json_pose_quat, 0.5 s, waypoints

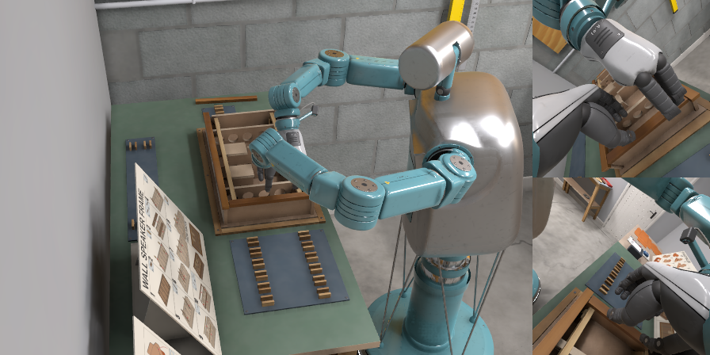R 465 127 132, -1 1 -100, -29 96 1, 29, tips 15 25 124, 21 69 125, 5 69 126. L 543 150 134, 0 -4 -100, -29 96 -4, 29, tips 15 -25 125, 21 -69 125, 4 -69 125. Base. Camera 382 1508 1197, 9 -79 -61, -99 -12 1
{"right": {"position": [0.465, 0.127, 0.132], "rotation": [0.004, 0.145, -0.989, -0.005], "gripper": 0.029, "thumb": [0.015, 0.025, 0.124], "index": [0.021, 0.069, 0.125], "middle": [0.005, 0.069, 0.126]}, "left": {"position": [0.543, 0.150, 0.134], "rotation": [0.001, 0.145, -0.989, 0.018], "gripper": 0.029, "thumb": [0.015, -0.025, 0.125], "index": [0.021, -0.069, 0.125], "middle": [0.004, -0.069, 0.125]}, "base": [0.000, 0.000, 0.000]}

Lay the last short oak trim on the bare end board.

{"right": {"position": [0.465, 0.126, 0.132], "thumb": [0.016, 0.025, 0.124]}, "left": {"position": [0.544, 0.149, 0.134], "rotation": [0.002, 0.145, -0.989, 0.018], "index": [0.021, -0.068, 0.126]}, "base": [0.065, -0.038, -0.066]}
